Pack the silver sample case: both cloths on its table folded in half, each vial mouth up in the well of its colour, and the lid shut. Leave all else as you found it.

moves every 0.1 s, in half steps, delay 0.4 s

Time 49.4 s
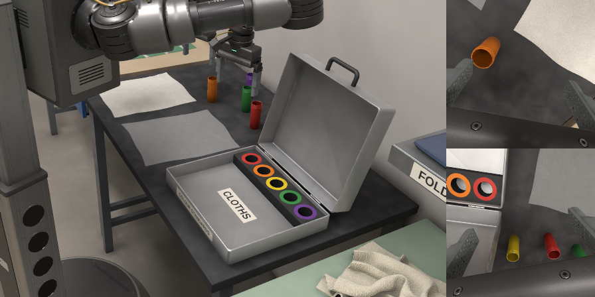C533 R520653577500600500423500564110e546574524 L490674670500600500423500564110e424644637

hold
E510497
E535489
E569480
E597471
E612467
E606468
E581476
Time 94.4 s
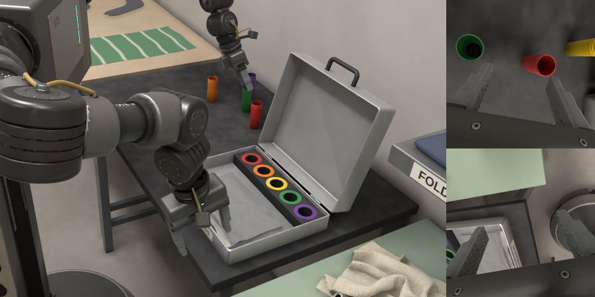C533 R503665437520597511415523453085e453575385 L533679638543590489512482402066e454590677

L514524582512534490500
L509520546508520494500
L503510518
R500500498
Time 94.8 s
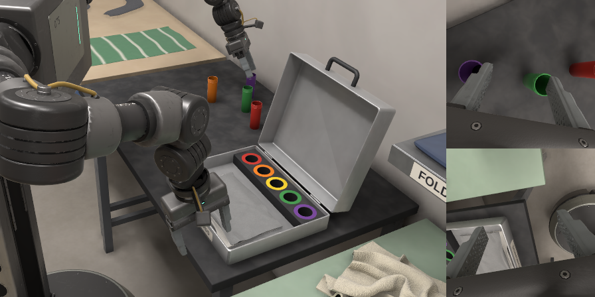C533 R503665437520597511415523453085e453576385 L537680665545587482472495404066e449593679

hold
hold
hold
L502530502500500500486
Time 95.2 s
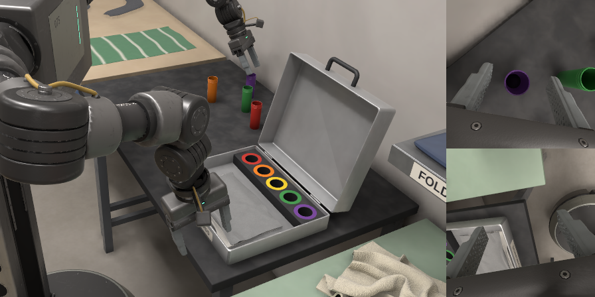C533 R503665437520597511415523453085e453576385 L539683673546587480460500408066e450594679

L500558502
L500568500
L500556500
L500534500
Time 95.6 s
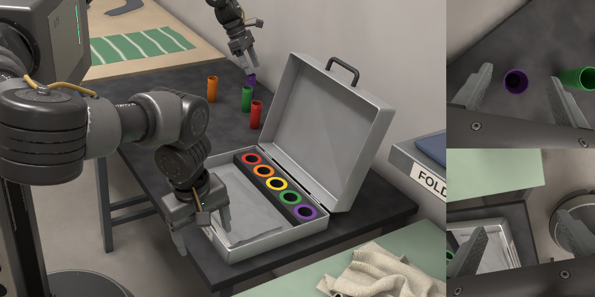C533 R503665437520597511415523453085e453576385 L539683673546586480461500408066e451595678

L498514498500500500460
L500500500500500500460
L500498500500500500462
hold
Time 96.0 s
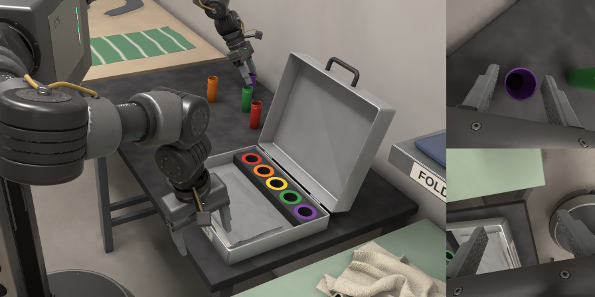C533 R503665437520597511415523453085e453576385 L539694673546587480461500408052e454600677

hold
hold
hold
hold
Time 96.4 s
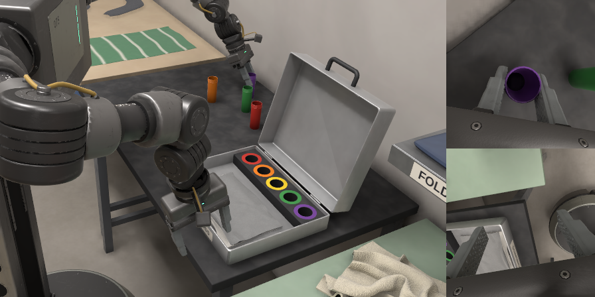C533 R503665437520597511415523453085e453576385 L539696673546587480461500408032e454601676

L498494500
L500462500
L500422500
L500390496
L496382488e470442515
L493390458
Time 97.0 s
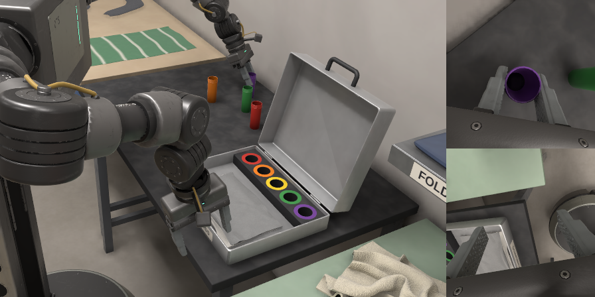C533 R503665437520597511415523453085e453576385 L539694673546587480461500408032e453600677

L488412422
L483448388
L476482369
L476500355
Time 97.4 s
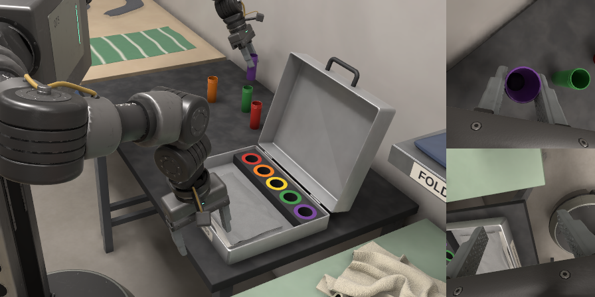C533 R503665437520597511415523453085e453576385 L538672670546586480461500408032e447589680

L474506353500502500500e532490485
L474506353e545486477
L476504355e561488466
L478504353e573488456
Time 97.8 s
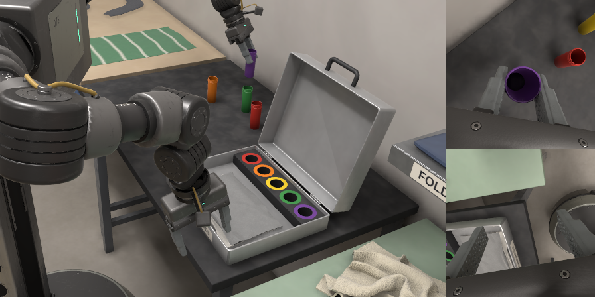C533 R503665437520597511415523453085e453576385 L534666646546587481461500408032e447587680

L480504355e586486441
L486508356e596482425
L496506356498502500500
L508508356
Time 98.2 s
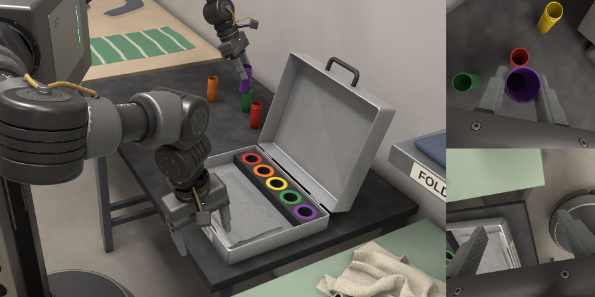C533 R503665437520597511415523453085e453576385 L530667620546587481460501408032e454585676

L520506353
L532508357500502500500e594494367
L540508361e582496361
L552508364e568502362
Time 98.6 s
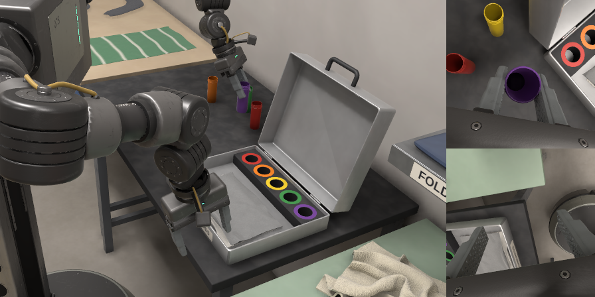C533 R503665437520597511415523453085e453576385 L528668588546586480460500409032e478582656

L558510368
L566510370
L568510374
L570508374500502500500
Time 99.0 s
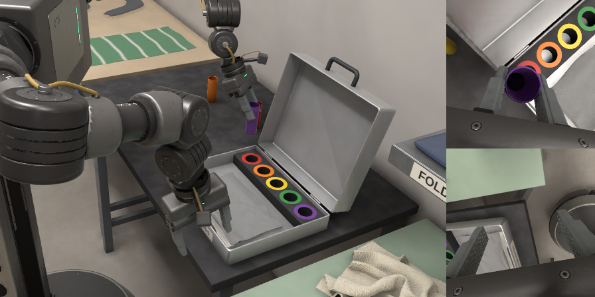C533 R503665437520597511415523453085e454576385 L536670561545587480459500409032e495582630

L570508374
L570508372
L568512374
L563522390
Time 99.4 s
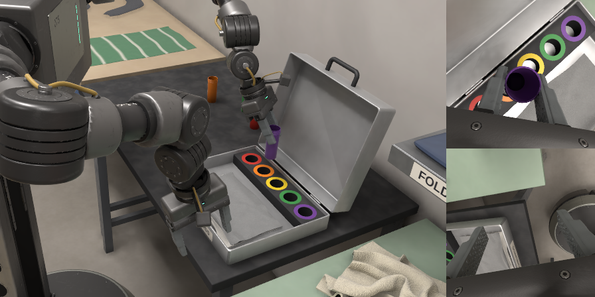C533 R503665437520597511415523453085e454576385 L549672535545587479459500409032e502586603

L551534412
L534544445
L517546475
L508532496
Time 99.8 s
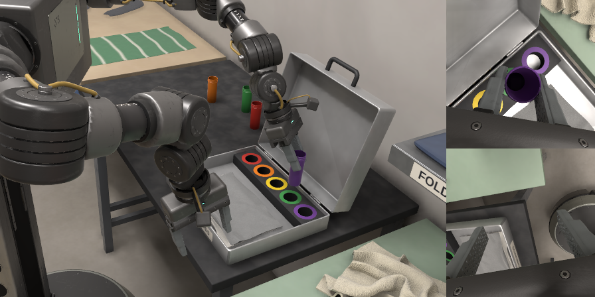C533 R503665437520597511415523453085e453576385 L562675510544587479458500409032e500593574

hold
L502502504
hold
hold
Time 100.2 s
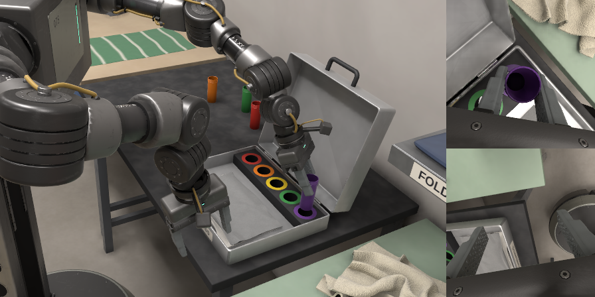C533 R503665437520597511415523453085e453576385 L566683502545587479458500409032e496602560

L500502502
L500504502
L498508502
L498510502
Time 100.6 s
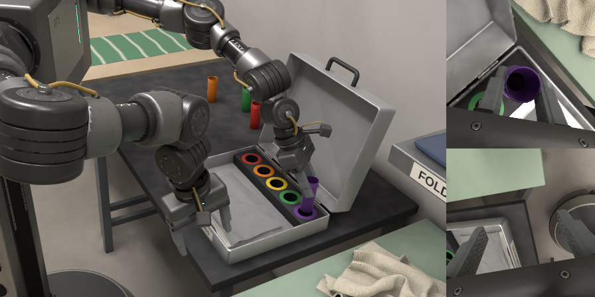C533 R503665437520597511415523453085e453576385 L566684503545587479458500409032e496602561

L500512500
L500512500
L500512500
L500512502
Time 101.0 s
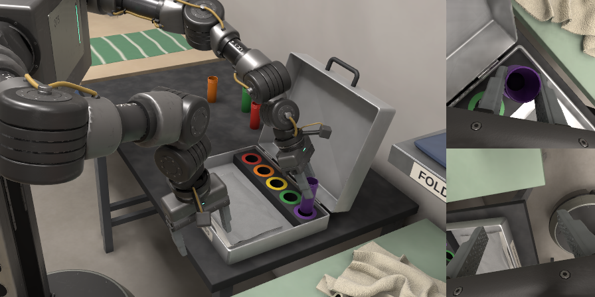C533 R503665437520597511415523453085e453576385 L566685503545587479458500409032e496603561

L500512502
L500512500
L500512500
L500512500
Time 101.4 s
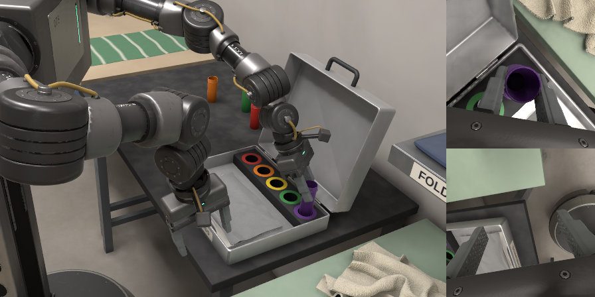C533 R503665437520597511415523453085e453576385 L566688503545587479458500409032e496605560

L500512500
L498512500
L498512500
L500512500
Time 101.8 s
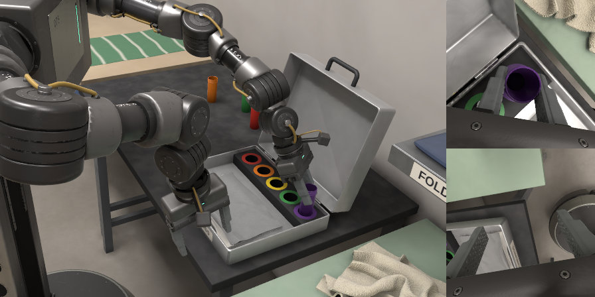C533 R503665437520597511415523453085e453576385 L566690503545587479458500409032e495607559

L500512500
L500508500
hold
hold
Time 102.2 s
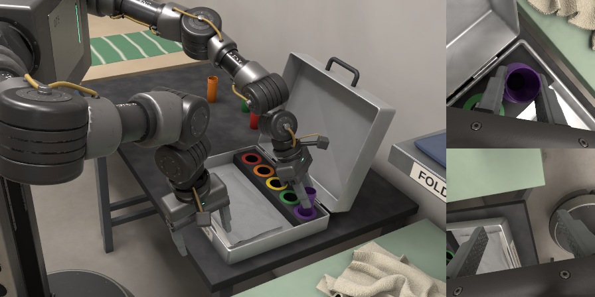C533 R503665437520597511415523453085e453576385 L566693503545587479458500409032e494609558

L498500502500500500514
hold
L500500500
hold
hold
